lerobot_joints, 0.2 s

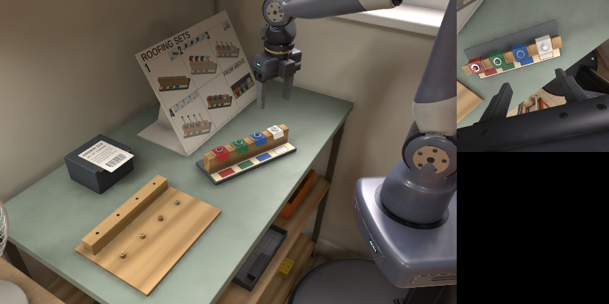R joints 36 15 94 0 70 26, 363 -219 186, 0 -1 -100, -88 -48 0, 70. Torso joints 455. Base. Camera 554 616 672, -8 -79 -61, -100 9 1
{"j1.pos": 35.7, "j2.pos": 15.1, "j3.pos": 94.3, "j4.pos": -0.3, "j5.pos": 70.3, "j6.pos": 25.9, "grip.pos": 64, "t1.pos": 454.9, "forward.pos": 0.0, "left.pos": 0.0, "turn_left.pos": 0.0}

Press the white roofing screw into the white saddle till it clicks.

{"j1.pos": 35.0, "j2.pos": 14.7, "j3.pos": 93.7, "j4.pos": 0.1, "j5.pos": 71.5, "j6.pos": 26.4, "grip.pos": 65, "t1.pos": 454.8, "forward.pos": 0.0, "left.pos": 0.0, "turn_left.pos": 0.0}
